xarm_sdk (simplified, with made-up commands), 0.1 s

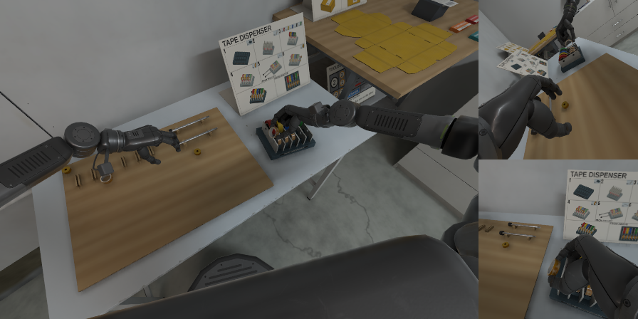R 494 -243 136, -2 59 -81, 99 14 8, 19, tips 15 24 124, 15 70 126, 7 45 62, -10 42 56, -22 42 51. L 487 121 128, 5 -32 -95, -32 89 -32, 59, tips 15 -10 124, 24 -83 126, 6 -83 125, -10 -40 66, -21 -39 59. Base. Head -13 56. Camera 65 -17 678, 53 -12 -84, -22 -97 0
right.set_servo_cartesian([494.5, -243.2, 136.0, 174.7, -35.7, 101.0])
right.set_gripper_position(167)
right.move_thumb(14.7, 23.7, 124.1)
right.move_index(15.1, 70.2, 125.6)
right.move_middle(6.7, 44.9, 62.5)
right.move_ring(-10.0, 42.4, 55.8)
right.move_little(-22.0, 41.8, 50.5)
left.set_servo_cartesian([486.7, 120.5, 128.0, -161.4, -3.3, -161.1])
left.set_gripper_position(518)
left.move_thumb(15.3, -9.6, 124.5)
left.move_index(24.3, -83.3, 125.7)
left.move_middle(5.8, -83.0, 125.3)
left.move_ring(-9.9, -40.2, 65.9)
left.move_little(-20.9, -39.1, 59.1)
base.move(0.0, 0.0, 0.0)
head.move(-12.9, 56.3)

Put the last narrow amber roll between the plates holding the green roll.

right.set_servo_cartesian([509.0, -303.0, 144.5, 171.0, -21.1, 100.9])
right.set_gripper_position(31)
right.move_thumb(16.5, 39.5, 120.3)
right.move_index(17.0, 54.3, 121.6)
right.move_middle(6.7, 44.8, 63.0)
right.move_ring(-10.1, 42.6, 55.6)
right.move_little(-21.2, 41.0, 51.3)
left.set_servo_cartesian([496.4, 190.6, 118.4, -167.0, -2.7, -157.8])
left.set_gripper_position(521)
left.move_thumb(15.4, -9.1, 124.4)
left.move_index(24.2, -82.6, 125.6)
left.move_middle(5.8, -82.3, 125.3)
left.move_ring(-10.0, -40.5, 65.5)
left.move_little(-21.3, -39.4, 58.7)
base.move(0.0, 0.1, 0.0)
